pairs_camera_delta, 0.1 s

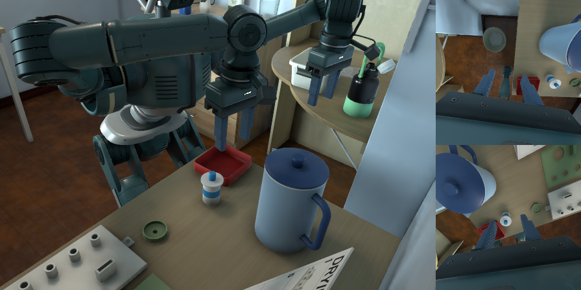R 29 -13 657, -6 81 58, -77 34 -55, 52. L 250 -117 827, -5 81 58, -76 34 -55, 55. Base. Camera 1387, 5 -82 -58

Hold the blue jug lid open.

R: position x=+55 y=-7 z=+3 rotation rx=-0.1 ry=+0.1 rz=-0.3 grip=-4 | L: position x=-1 y=+0 z=-1 grip=-15 | base forward=+0 left=+0 turn_left=+0.0
